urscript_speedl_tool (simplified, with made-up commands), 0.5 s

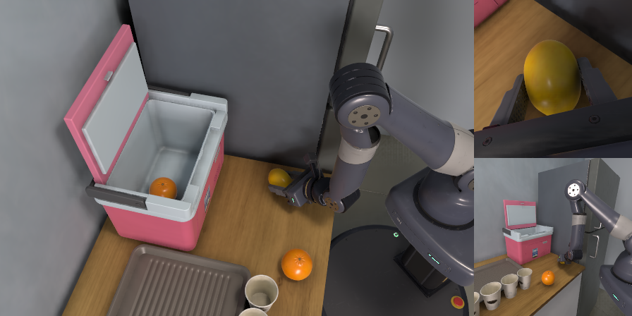R 117 1065 708, -58 59 57, 71 1 71, 56. Camera 1090, 0 80 60, 100 1 0

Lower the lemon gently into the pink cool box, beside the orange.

speedl(in_tool([0.013, -0.003, -0.004, 0.03, 0.00, 0.01]), a=5)
rq_move(134)
